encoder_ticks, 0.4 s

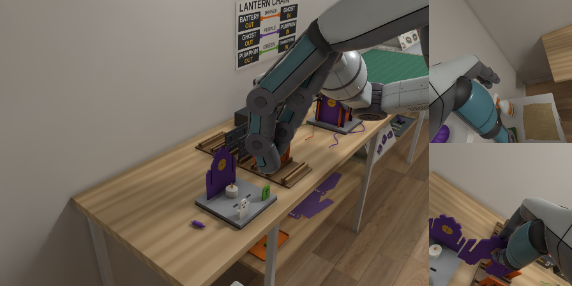R joints 81 32 -43 118 26 -115 64, 724 -147 247, 10 -4 -99, 93 -35 11, 0, tips 21 47 153, 29 66 155, 6 67 154. L joints 43 91 26 110 94 -97 21, 503 545 525, 0 0 -100, -100 0 0, 119, tips 21 14 152, 30 -130 154, 6 -130 154. Torso joints 470. Base. Camera 528 810 667, 31 -83 -47, -94 -34 -2
2968,2417,1557,3395,2343,739,2773,0,21,47,153,29,66,155,6,67,154,2542,3083,2341,3304,3115,941,2287,119,21,14,152,30,-130,154,6,-130,154,470,0,0,2048

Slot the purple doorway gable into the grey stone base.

3052,2383,1383,3339,2379,783,2912,0,24,66,146,29,53,149,6,63,151,2543,3084,2341,3304,3115,941,2287,119,21,14,152,30,-130,154,6,-130,154,469,0,0,2048
